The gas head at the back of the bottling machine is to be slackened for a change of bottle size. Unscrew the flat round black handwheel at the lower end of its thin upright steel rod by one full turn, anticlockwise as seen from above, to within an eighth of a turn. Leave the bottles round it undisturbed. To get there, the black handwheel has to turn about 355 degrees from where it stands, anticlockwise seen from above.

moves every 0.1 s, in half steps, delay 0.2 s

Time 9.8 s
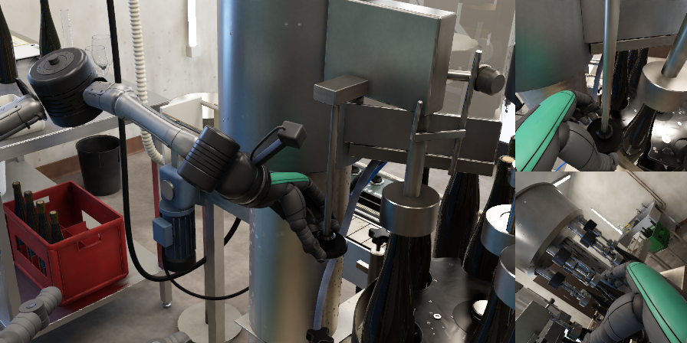C527 R475572334552495586585495448096t515488623i521606624m504606625r487607622l472604602e415660317 L524619436556581483471500404057t515489624i521417626m504417626r488420622l473420609e429580480

Lt501481498i500506499m500505499l500498500
Lt502467494i500512498m500508498
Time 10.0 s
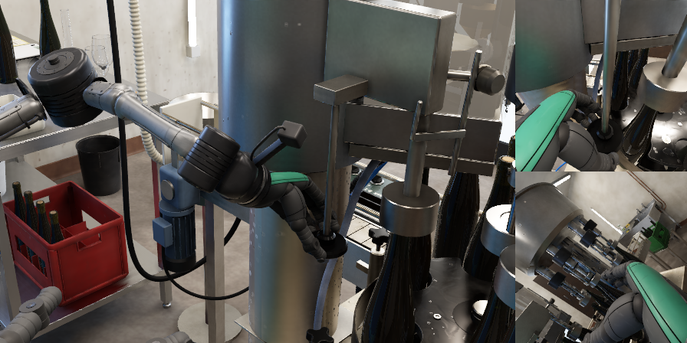C527 R475572335552495586585495448096t515488623i521606624m504606625r487607622l472604602e415660317 L524619436556581483471500404058t515491624i521418626m504418626r488422622l472420609e429580480

L500498500500498500500t502466493i499515498m500509498
L500498500500486500500t502466492i499518497m500513497r500501500l500501500
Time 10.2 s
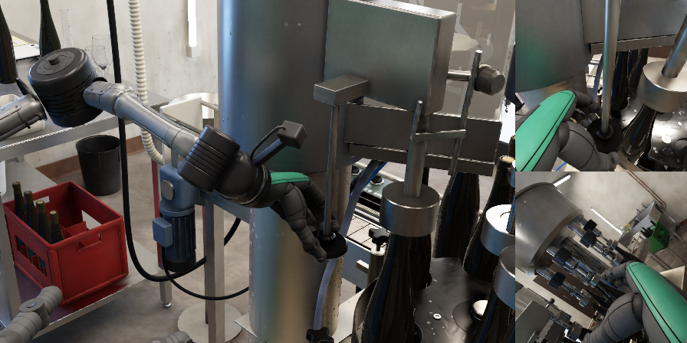C527 R475572334552495586585495448096t515488623i521606624m504606625r487607622l472604602e415660317 L524619436556581483471500404056t515488624i521417626m504417626r488422622l472419609e429580480

L500500500500472500500t503467492i499519497m500514497r500502500l500503500
L498500500500464500500m501515497
